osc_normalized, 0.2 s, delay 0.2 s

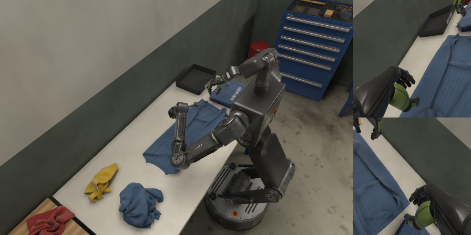R 393 -213 141, 8 3 -100, 94 34 8, 33, tips 15 23 124, 21 71 125, 4 71 125, -13 72 122, -28 74 109. L 446 138 144, 0 1 -100, -87 50 0, 34, tips 15 -22 124, 21 -72 126, 4 -71 126, -12 -72 122, -28 -74 109. Base. Camera -245 962 1294, 45 -52 -73, -80 -60 -6

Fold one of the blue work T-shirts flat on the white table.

[-0.037, 0.018, -0.006, -0.014, 0.002, 0.083, 0.28, -0.001, -0.010, 0.000, 0.000, 0.010, 0.000, 0.000, 0.006, 0.000, 0.000, 0.006, 0.000, 0.000, 0.000, 0.000, 0.008, -0.079, -0.007, -0.001, 0.002, -0.069, 0.29, 0.000, 0.000, 0.000, 0.000, 0.000, 0.000, 0.000, 0.000, 0.000, 0.000, -0.006, 0.000, 0.000, 0.000, 0.000, 0.000, 0.000, 0.000]
